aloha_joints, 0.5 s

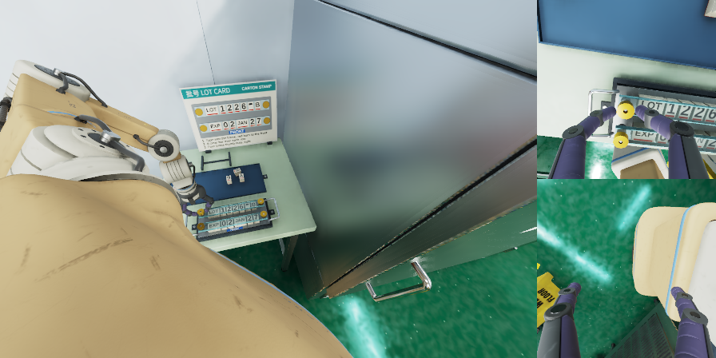R joints 9 21 -124 46 4 -23 30, -3 -303 597, 0 0 -100, 0 100 0, 126, tips 0 -74 146, 0 74 147. L joints 36 93 -85 123 -44 -22 -94, 141 474 914, 0 0 -100, 91 -41 0, 27, tips 0 21 145, 0 -22 146. Torso joints 655. Base. Head 43 50. Camera 68 54 1519, 46 44 -77, 68 -73 0
[0.623, 1.619, -1.491, 2.142, -0.772, -0.390, -1.634, 0.21, 0.000, 0.021, 0.145, 0.000, -0.022, 0.146, 0.161, 0.373, -2.164, 0.803, 0.075, -0.404, 0.519, 1.00, 0.000, -0.074, 0.146, 0.000, 0.074, 0.147, 0.655, 0.000, 0.000, 0.000, 0.754, 0.880]

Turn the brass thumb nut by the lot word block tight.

[0.912, 1.621, -1.765, 2.145, -0.791, -0.396, -0.453, 0.23, 0.000, 0.023, 0.146, 0.000, -0.023, 0.146, 0.161, 0.374, -2.164, 0.803, 0.075, -0.404, 0.520, 1.00, 0.000, -0.074, 0.146, 0.000, 0.074, 0.147, 0.655, 0.000, 0.000, 0.000, 0.754, 0.880]
